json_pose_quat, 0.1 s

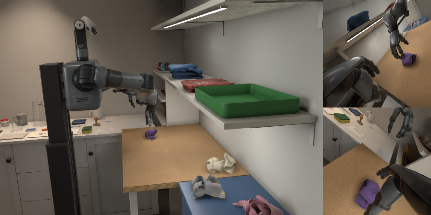R 414 263 927, -1 -17 -99, 3 98 -17, 96, tips 17 -13 122, 29 106 123, 6 107 125, -18 107 121. L 359 524 1007, 28 -18 -94, -78 53 -33, 50, tips 17 -13 124, 27 -80 125, 6 -80 124, -16 -80 121. Base. Camera 223 -1634 1463, 14 97 -22, 99 -15 -4
{"right": {"position": [0.414, 0.263, 0.927], "rotation": [0.002, -0.015, -0.996, 0.085], "gripper": 0.096, "thumb": [0.017, -0.013, 0.122], "index": [0.029, 0.106, 0.123], "middle": [0.006, 0.107, 0.125], "ring": [-0.018, 0.107, 0.121]}, "left": {"position": [0.359, 0.524, 1.007], "rotation": [0.082, -0.462, 0.870, -0.149], "gripper": 0.050, "thumb": [0.017, -0.013, 0.124], "index": [0.027, -0.080, 0.125], "middle": [0.006, -0.080, 0.124], "ring": [-0.016, -0.080, 0.121]}, "base": [0.000, 0.000, 0.000]}

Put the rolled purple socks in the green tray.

{"right": {"position": [0.415, 0.267, 0.913], "rotation": [0.001, -0.007, -0.997, 0.081], "index": [0.029, 0.107, 0.123], "middle": [0.006, 0.106, 0.125], "ring": [-0.018, 0.106, 0.121]}, "left": {"thumb": [0.017, -0.014, 0.124]}}
